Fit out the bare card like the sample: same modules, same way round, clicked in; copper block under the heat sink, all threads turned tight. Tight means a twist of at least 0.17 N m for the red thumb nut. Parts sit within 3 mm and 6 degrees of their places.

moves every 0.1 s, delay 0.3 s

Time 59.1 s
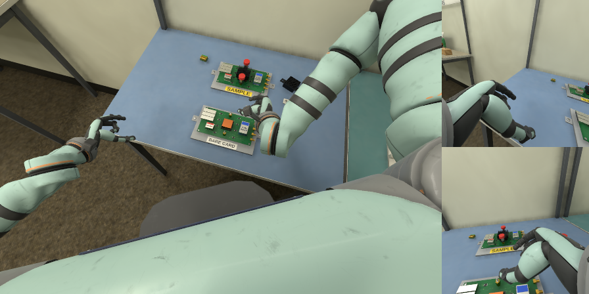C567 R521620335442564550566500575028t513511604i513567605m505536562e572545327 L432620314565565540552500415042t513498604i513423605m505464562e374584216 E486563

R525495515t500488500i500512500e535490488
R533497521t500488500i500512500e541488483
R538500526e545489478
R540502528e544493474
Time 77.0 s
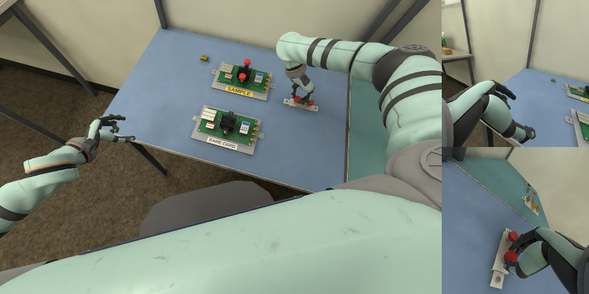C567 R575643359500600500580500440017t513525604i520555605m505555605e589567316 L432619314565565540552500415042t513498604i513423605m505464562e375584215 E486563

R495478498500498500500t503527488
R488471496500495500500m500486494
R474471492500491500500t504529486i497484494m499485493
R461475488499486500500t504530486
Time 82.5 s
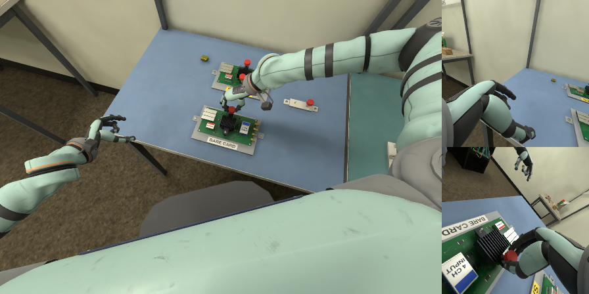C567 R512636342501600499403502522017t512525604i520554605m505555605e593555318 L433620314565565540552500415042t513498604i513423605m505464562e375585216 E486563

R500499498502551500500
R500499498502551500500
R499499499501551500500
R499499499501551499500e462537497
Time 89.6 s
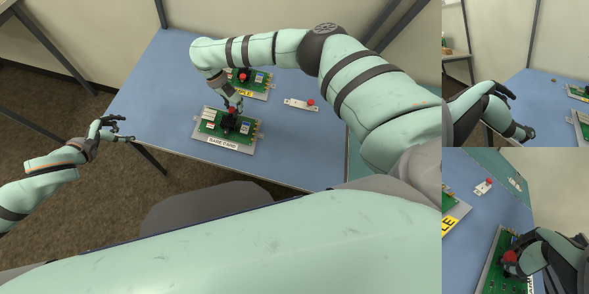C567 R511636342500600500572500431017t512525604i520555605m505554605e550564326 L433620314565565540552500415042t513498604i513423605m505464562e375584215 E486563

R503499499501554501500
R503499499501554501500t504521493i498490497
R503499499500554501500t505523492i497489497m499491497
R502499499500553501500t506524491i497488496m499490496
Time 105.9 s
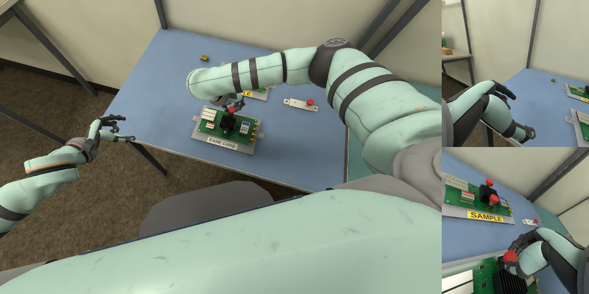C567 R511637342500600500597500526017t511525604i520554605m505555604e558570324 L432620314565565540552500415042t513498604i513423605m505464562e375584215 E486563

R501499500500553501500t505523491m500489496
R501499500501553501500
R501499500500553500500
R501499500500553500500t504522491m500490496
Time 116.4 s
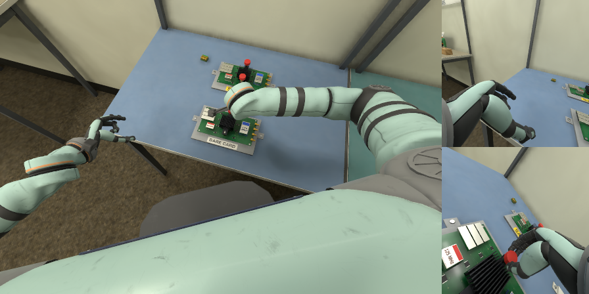C567 R511637342499600500507500600015t507526603i520553605m505555605e585585309 L432620314565565540552500415042t513498604i513423605m505464562e375584215 E486563

hold
hold
Rt509517495i498492498m500491497
Rt499500500i500499500m500499500
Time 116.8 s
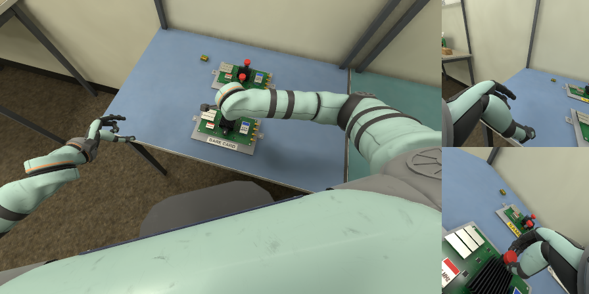C567 R511637342499600500524500597015t507527603i520554605m505554605e580590308 L432620314565565540552500415042t513498604i513423605m505464562e375584215 E486563

Rt500499500i500501500m500501500
Rt501499500i500501500m500501500
Rt502498500i500502500m500502500
Rt501498500i500503500m500502500
Rt503490500i500510500m500508499
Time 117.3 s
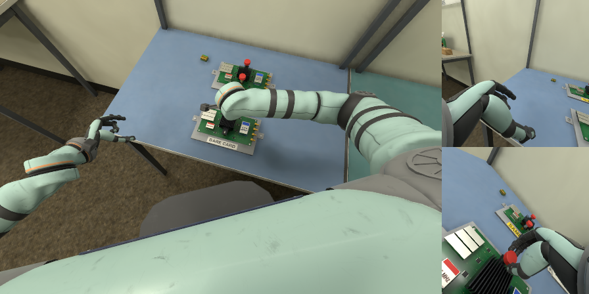C567 R511637342500600500524500597019t505524603i520555605m505556606e580590308 L432620314565565540552500415042t513498604i513423605m505464562e375584215 E486563

Rt504487501i500513500m500513499
Rt505490501i500509500m500509499
Ri500503500m500504500
hold
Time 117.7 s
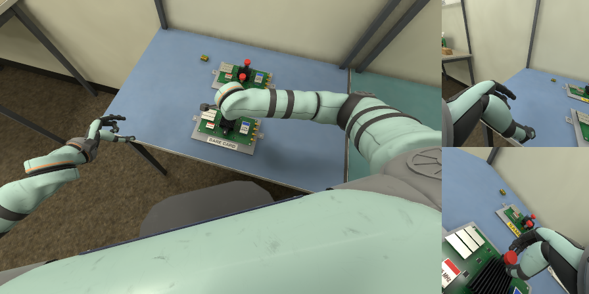C567 R511637342500600500524500597025t507521604i520559605m505559606e580590308 L432620314565565540552500415042t513498604i513423605m505464562e375584215 E486563

Rt501499500
Rt501500500
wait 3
R501494499500499500500
R503485499500497500500
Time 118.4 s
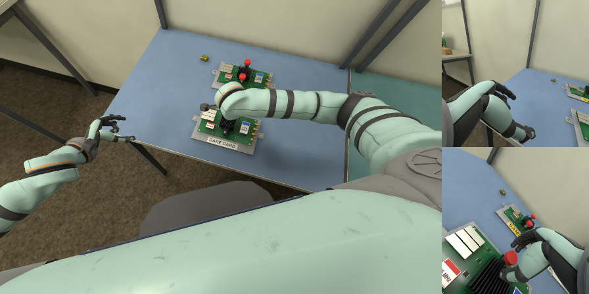C567 R511637342500600500524500597043t512511605i520567605m505567605e580590308 L432620314565565540552500415042t513498604i513423605m505464562e375584215 E486563

R508480501500490500500
R515480503500481500500
R521483503500473500500
R525486503500468500500
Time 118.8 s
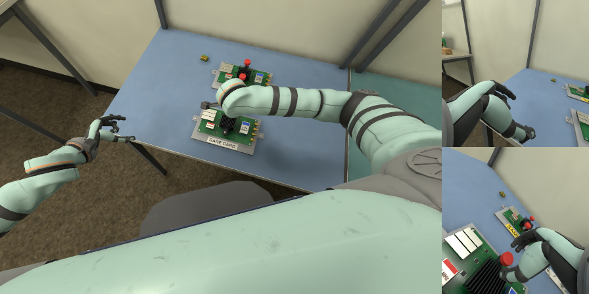C567 R512633342500600500520500598043t512512605i520567605m505567605e581589309 L433620314565565540552500415042t513498604i513423605m505464562e375584215 E486563

R526489504500467500500
R526492504499466501500
R525493504499466501500
R525494504500466500500
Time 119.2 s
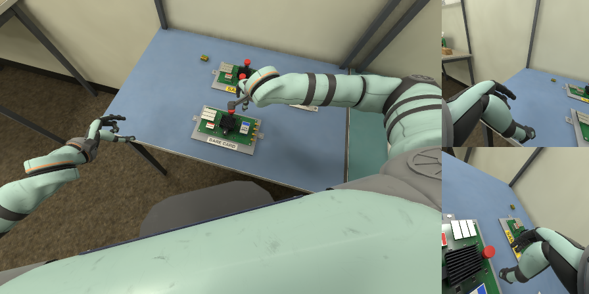C567 R520627344500600500478500598043t512512605i520567605m505567605e597576307 L432620314565565540552500415042t513498604i513423605m505464562e375584215 E486563

R525495504500466500500
R526495504499466501500
R526496505499466501500
R526497506500467500500
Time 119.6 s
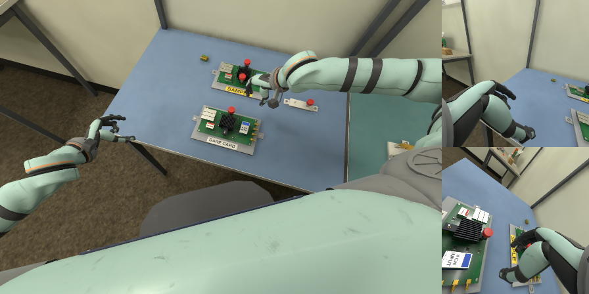C567 R531624345501600499432501573043t512512605i520567605m505567605e611561301 L432620314565565540552500415042t513498604i513423605m505464562e375584215 E486563

R526497506500467500500
R525498504500466500500
R523498504500465501500
R523498504500465501500
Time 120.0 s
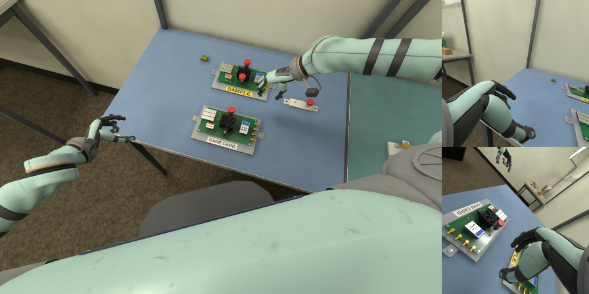C567 R544623348501600499403501525043t512512605i520567605m505567605e615550298 L432620314565565540552500415042t513498604i513423605m505464562e375584215 E486563

R524499503500466500500e489506512
R524500503500466499500
R524500504500465499500
R524501504500465499500
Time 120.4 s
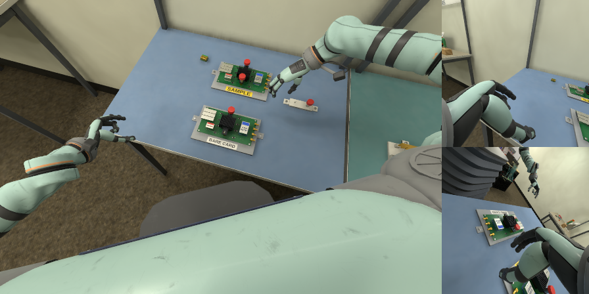C567 R553623350500600500402500479043t512512605i520567605m505567605e613554300 L432620314565565540552500415042t513498604i513423605m505464562e374584215 E486563

R524503503500466499500
R524503503500466499500
R525504503500466498500
R525505504500466498500
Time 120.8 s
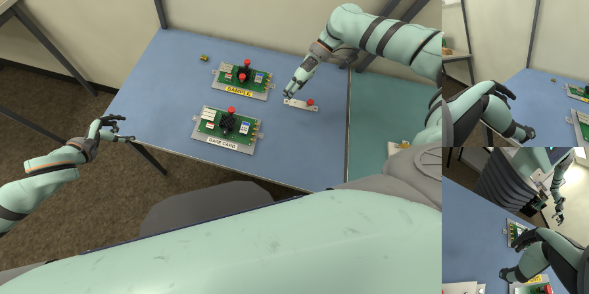C567 R564624352499600500426499433043t512512605i520567605m505567605e607557306 L432620314565565540552500415042t513498604i513423605m505464562e375584215 E486563

R524506504500466499500
R525508503501465498500
R524510503501467498500
R520512503500472498500
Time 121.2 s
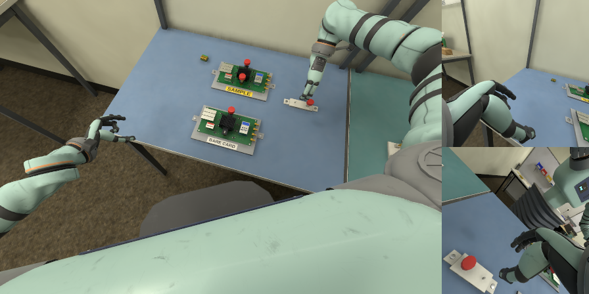C567 R576627354499600499474499403043t512512605i520567605m505567605e599560312 L432620314565565540552500415042t513498604i513423605m505464562e375584215 E486563

R515513502500479498500
R510514501501486499500
R505510500501493499500
R502504500
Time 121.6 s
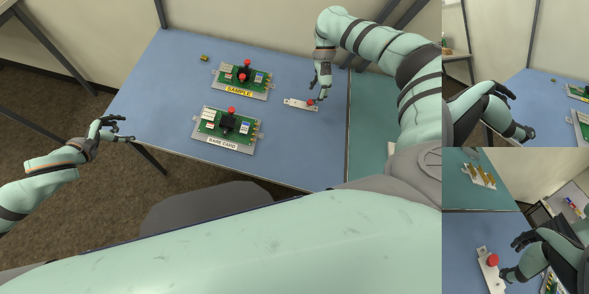C567 R585632355499600499513499401043t512512605i520567605m505567605e596563313 L432619314565565540552500415042t513498604i513423605m505464562e375584215 E486563

hold
hold
hold
hold
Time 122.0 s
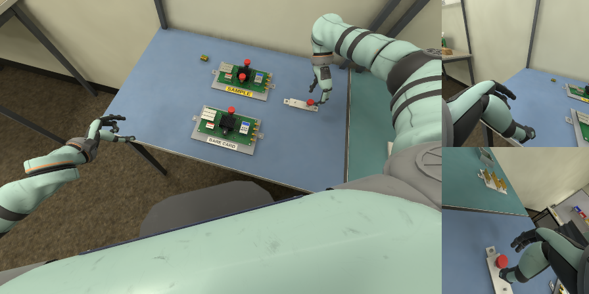C567 R587636356500600500522500402043t512512605i520567605m505567605e595567313 L432620314565565540552500415042t513498604i513423605m505464562e375584215 E486563

hold
R499498498
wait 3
R500505499t500501500i500499500m500498500
R501511499t501509499i499495500m500496499
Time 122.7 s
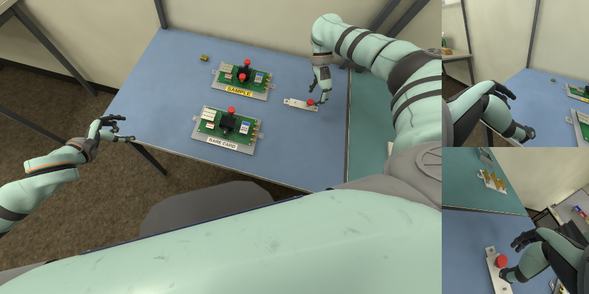C567 R586635356501600500522500402043t512512605i520567605m505567605e595566313 L432620314565565540552500415042t513498604i513423605m505464562e375584215 E486563

R501512499t500502500i500498500m500498500
R500512499t501506500i499497500m500497500
R500509499t501518496i499490498m500490498
R500504499t500503500i500498500m500499500
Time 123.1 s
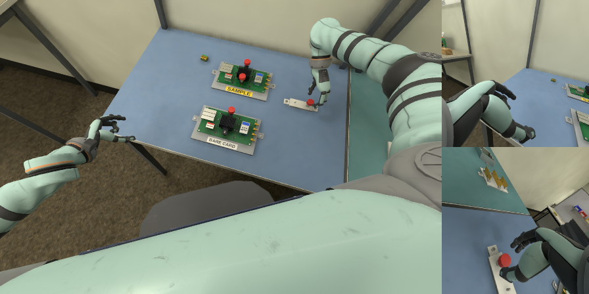C567 R587640356500600500522500402036t513516604i520564605m505565605e593569313 L432620314565565540552500415042t513498604i513423605m505464562e375584215 E486563

R500500499t499496500i500501500
Rt499489502i501505501
Rt500493501
R500499499t500497500i500501500
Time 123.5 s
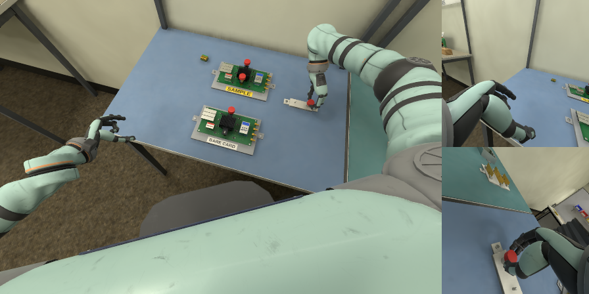C567 R587643356500600500522500402027t513522604i520561605m505561605e592571313 L432619314565565540552500415042t513498604i513423605m505464562e375584215 E486563

Rt500504500i500497500m500498500
Rt500510500i500491500m500492500
Rt500512500i500488500m500489500
Rt500503500i500498500m500498500
Rt501513496i499494498m500495498
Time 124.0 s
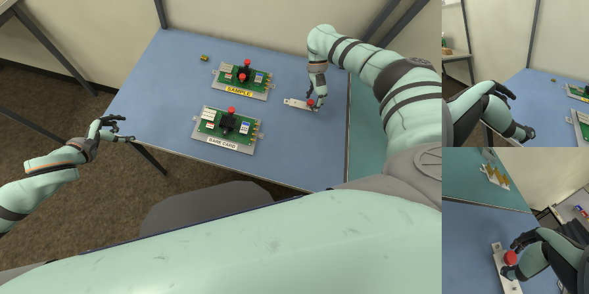C567 R587643356500600500522500402032t512517605i520562605m505562605e591571313 L432620314565565540552500415042t513498604i513423605m505464562e375584215 E486563

Rt503525490i498489496m500490496
Rt504532485i498483494m499485494
Rm499485494
Ri497482494m499484493
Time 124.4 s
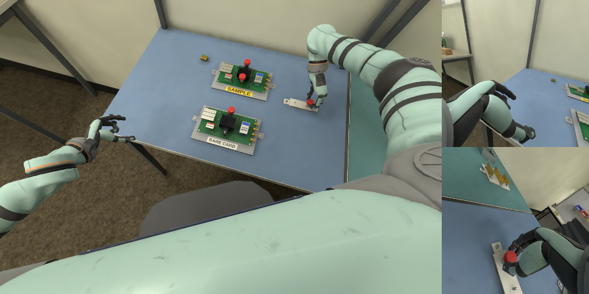C567 R587643356501600500522500402020t513524605i520556605m505557605e592571313 L432620314565565540552500415042t513498604i513423605m505464562e375584215 E486563

hold
hold
R500493498i497482493m501485493
R499486498500499500500
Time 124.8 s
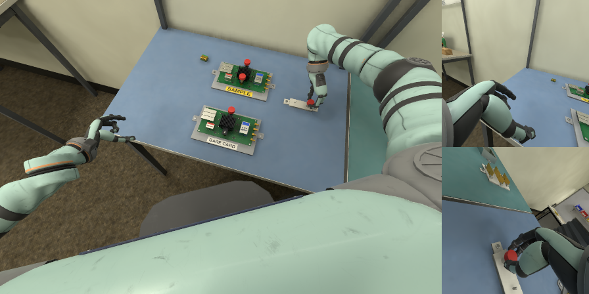C567 R587643356500600500522500402016t513527604i521555605m504555605e591571313 L432620314565565540552500415042t513498604i513423605m505464562e375584215 E486563

R495477497500496500500
R488470494500492500500
R475469489500484500500
R463473484500477500500
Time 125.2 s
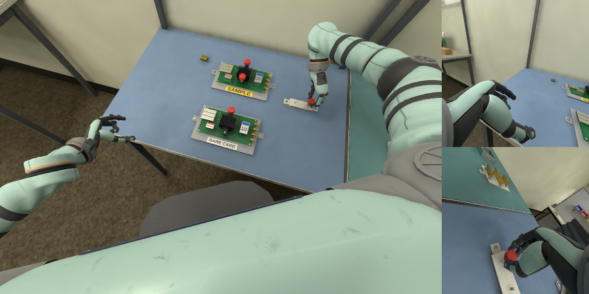C567 R586639356501600500524500403016t513527604i521555605m505555605e594568312 L432619314565565540552500415042t513498604i513423605m505464562e375584215 E486563

R456479481499473500500
R453484480499470500500e489485511
R451488480499469501500e483486514
R451491480499469501500e478489515
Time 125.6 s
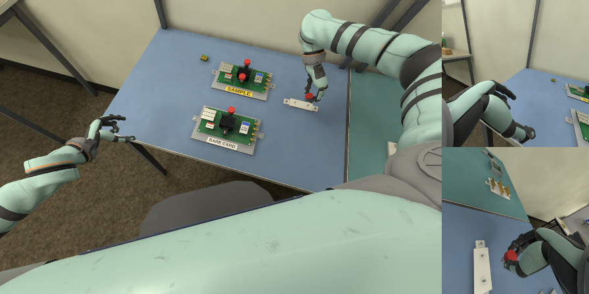C567 R574627351501600501549500413016t513527604i521554605m505555605e597560313 L432619314565565540552500415042t513498604i513423605m505464562e374584215 E486563

R451493479499469500500e473493516
R451495479500469500500e469495516
R452498480500469501500e465497515
R452500480499469501500e462501513
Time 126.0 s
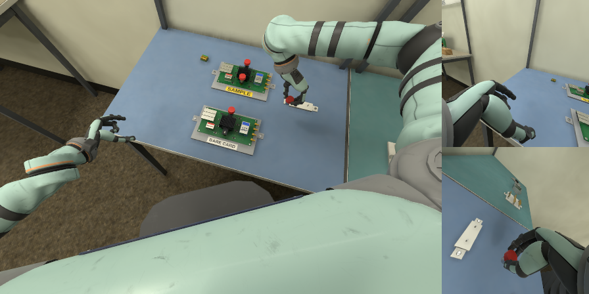C567 R555623343500600501580500440016t513527604i521554605m505555605e591556318 L432620314565565540552500415042t513498604i513423605m505464562e375584215 E486563

R452502479499470500500e458501512
R452504479500470500500
R453507480500470501500
R455510481500471501500e459511501
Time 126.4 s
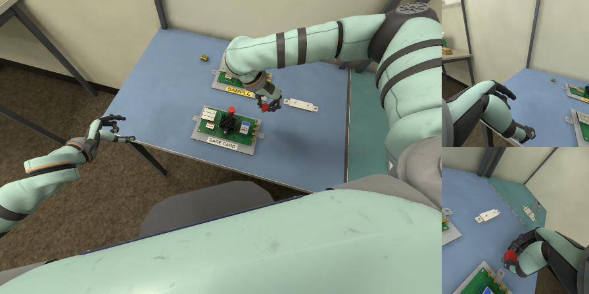C567 R534623335500600501599500484016t513527604i521554605m505555605e576555325 L432620314565565540552500415042t513498604i513423605m505464562e375584215 E486563

R463513483500476501500
R473514488500482501500
R485513493500489501500
R495510497500496501500
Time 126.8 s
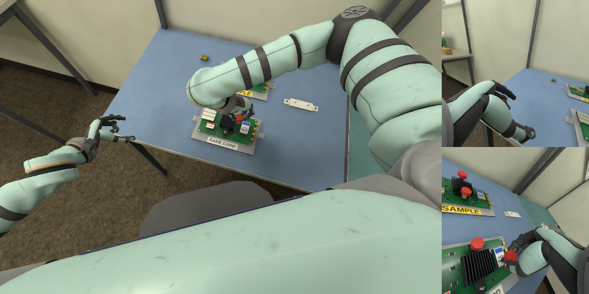C567 R510627325500600501594500534016t513527604i521554605m505555605e554559327 L433620314565565540552500415042t513498604i513423605m505464562e375584215 E486563

R500505498500499500500
hold
hold
R501499499500500501500
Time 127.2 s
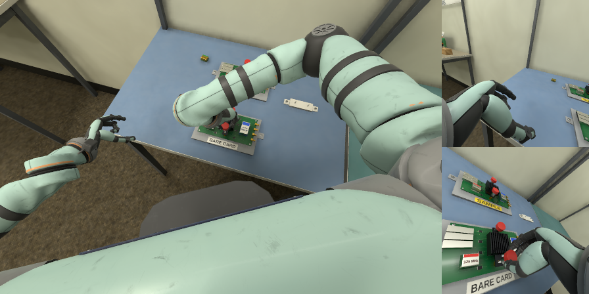C567 R504633323500600500588500547016t513527604i521554605m505555605e551565326 L433620314565565540552500415042t513498604i513423605m505464562e375585215 E486563

hold
R502500500t501516495i498491497m500492497
R503501500t500501500i500499500m500499500
R504502500t500501500
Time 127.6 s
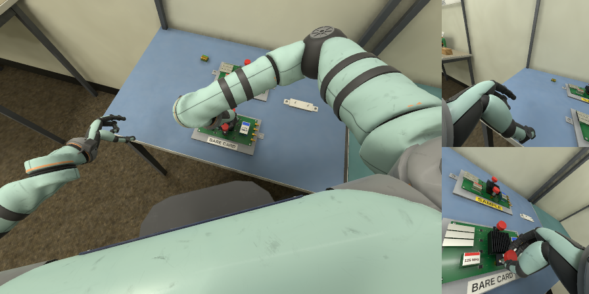C567 R504633323500600500588500547016t513527604i521554605m505555605e551565325 L433620314565565540552500415042t513498604i513423605m505464562e375584215 E486563

R503503500i500499500m500499500
R501504499
R501504499
R501503500500507500500i498497499
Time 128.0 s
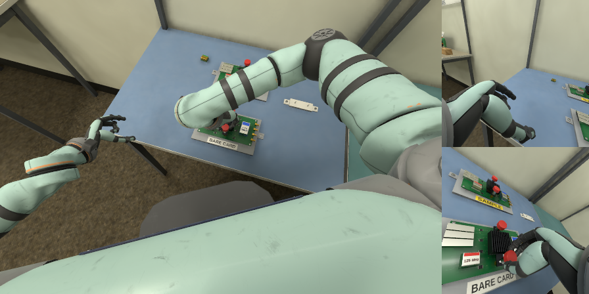C567 R505634323499600500588500547019t512524605i522555606m505556605e552567325 L433620314565565540552500415042t513498604i513423605m505464562e375584215 E486563

R501501500500520500500t501513497i498493498m500494498
R501500499500533500500t502521493i497489497m500490496
R501499499500543500500t504529488i497485495m500487494
R501499500500549501500t504527488
